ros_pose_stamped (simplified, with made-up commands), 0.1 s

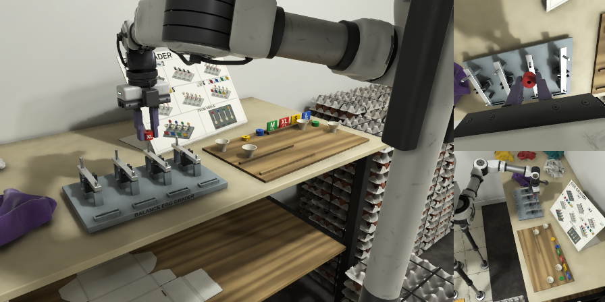R 667 358 121, -1 -1 -100, 22 -98 1, 25. Base. Camera -153 518 423, 84 -38 -39, -41 -91 1
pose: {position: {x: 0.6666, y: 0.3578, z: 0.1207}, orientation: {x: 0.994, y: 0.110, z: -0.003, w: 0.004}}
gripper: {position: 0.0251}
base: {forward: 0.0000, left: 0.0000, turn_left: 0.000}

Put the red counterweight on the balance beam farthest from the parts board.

pose: {position: {x: 0.6610, y: 0.4138, z: 0.1307}, orientation: {x: 0.994, y: 0.106, z: -0.003, w: 0.000}}
gripper: {position: 0.0163}
